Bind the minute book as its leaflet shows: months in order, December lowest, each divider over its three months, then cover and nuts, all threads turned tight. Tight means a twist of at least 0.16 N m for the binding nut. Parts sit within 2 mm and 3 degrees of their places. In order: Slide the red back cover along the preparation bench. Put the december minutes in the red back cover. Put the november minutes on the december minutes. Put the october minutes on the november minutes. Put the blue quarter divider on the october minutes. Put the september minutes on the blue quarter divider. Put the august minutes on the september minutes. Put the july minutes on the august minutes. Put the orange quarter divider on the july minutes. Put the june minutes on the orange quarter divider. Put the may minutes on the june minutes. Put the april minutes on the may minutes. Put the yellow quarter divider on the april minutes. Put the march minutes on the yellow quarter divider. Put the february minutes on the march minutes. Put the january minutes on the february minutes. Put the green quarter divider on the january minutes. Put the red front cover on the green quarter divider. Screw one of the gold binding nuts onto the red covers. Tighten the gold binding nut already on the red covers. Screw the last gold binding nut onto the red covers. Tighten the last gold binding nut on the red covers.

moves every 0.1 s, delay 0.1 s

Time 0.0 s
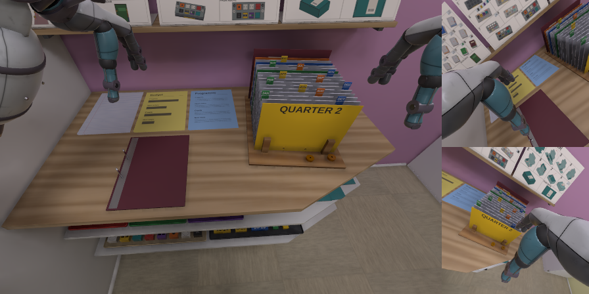C547 R579549332500600499512501599119t521486652i530630654m506630655e661543245 L440554359500600500489500401119t521514652i530370654m506370654e364580299 E507548

hold
R500497500 L500497500
R500490499e497500504 L500490500e499490499
R500481499501500500500e495496505 L500481499501500500500e498479496
R500474499e494490504 L500473499e498472495
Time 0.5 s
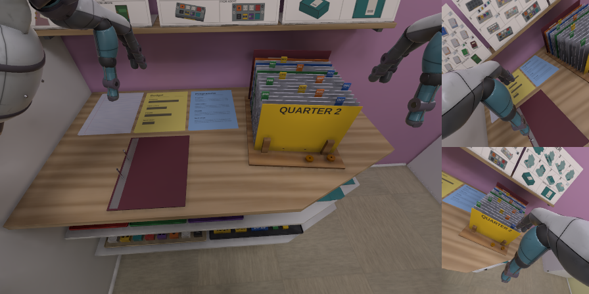C547 R579548333500600500512500599119t521486652i530630654m506630655e660548248 L441553360500600501489501401119t521514652i530370654m506370654e364580300 E507548

R500470499501500500500e494485505 L500469498501500500500e499470496
R500470499e494483504 L500470499e499470496
R500473499e495482502 L500474499e499472494
R499477500e495481499 L500477500e499474492
